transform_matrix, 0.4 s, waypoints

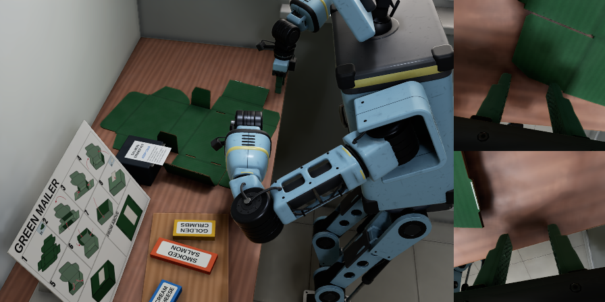R 269 -411 862, 1 1 -100, -17 -98 -2, 44. L 355 69 863, 0 0 -100, -17 -98 0, 44. Base. Camera 315 1189 1982, 6 -74 -67, -100 -10 2
right matrix: 0.985 -0.174 0.015 0.269 -0.174 -0.985 0.013 -0.411 0.012 -0.016 -1.000 0.862; gripper: 0.044
left matrix: 0.985 -0.174 0.005 0.355 -0.174 -0.985 -0.001 0.069 0.005 0.000 -1.000 0.863; gripper: 0.044
base: 0.000 0.000 0.000

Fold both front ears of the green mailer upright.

right matrix: 0.984 -0.177 0.018 0.270 -0.177 -0.984 0.014 -0.403 0.015 -0.017 -1.000 0.850
left matrix: 0.986 -0.164 0.005 0.356 -0.164 -0.986 -0.003 0.061 0.005 0.002 -1.000 0.851
